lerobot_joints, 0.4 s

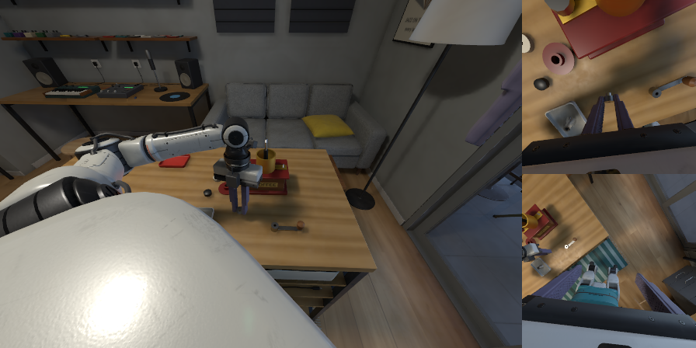R joints 154 10 -116 76 -28 99 -125, 370 -40 435, 0 0 -100, 0 -100 0, 128. L joints 11 73 -13 123 82 -101 67, 313 361 47, -11 -7 -99, 50 -87 0, 22. Torso joints 392. Base. Head 47 42. Camera 127 61 508, 51 54 -67, 73 -68 0
{"right_j1.pos": 153.5, "right_j2.pos": 9.8, "right_j3.pos": -116.4, "right_j4.pos": 75.7, "right_j5.pos": -28.2, "right_j6.pos": 99.0, "right_j7.pos": -124.6, "right_grip.pos": 100, "left_j1.pos": 10.9, "left_j2.pos": 72.9, "left_j3.pos": -12.8, "left_j4.pos": 123.2, "left_j5.pos": 82.0, "left_j6.pos": -100.7, "left_j7.pos": 66.8, "left_grip.pos": 17, "t1.pos": 392.3, "forward.pos": 0.0, "left.pos": 0.0, "turn_left.pos": 0.0, "pan.pos": 47.0, "tilt.pos": 42.0}

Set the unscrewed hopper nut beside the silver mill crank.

{"right_j1.pos": 153.5, "right_j2.pos": 9.8, "right_j3.pos": -116.4, "right_j4.pos": 75.8, "right_j5.pos": -28.2, "right_j6.pos": 99.0, "right_j7.pos": -124.6, "right_grip.pos": 100, "left_j1.pos": -3.2, "left_j2.pos": 73.9, "left_j3.pos": -0.8, "left_j4.pos": 112.1, "left_j5.pos": 100.9, "left_j6.pos": -93.1, "left_j7.pos": 87.7, "left_grip.pos": 0, "t1.pos": 392.9, "forward.pos": 0.0, "left.pos": 0.0, "turn_left.pos": 0.0, "pan.pos": 47.0, "tilt.pos": 42.0}
